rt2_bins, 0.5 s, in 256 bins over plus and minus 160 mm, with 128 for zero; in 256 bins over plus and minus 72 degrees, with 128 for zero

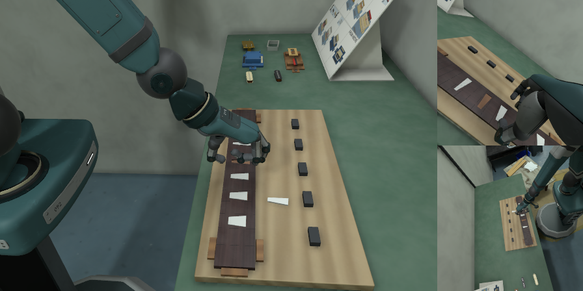R 450 109 57, -3 14 -99, 100 3 -2, 30, tips 17 16 112, 16 80 116, 6 43 82. Base. Camera 484 -407 470, -11 81 -58, 99 10 -5

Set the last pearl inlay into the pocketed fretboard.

0 128 128 128 128 128 128 0 126 111 131 132 142 130 127 176 152 128 128 128
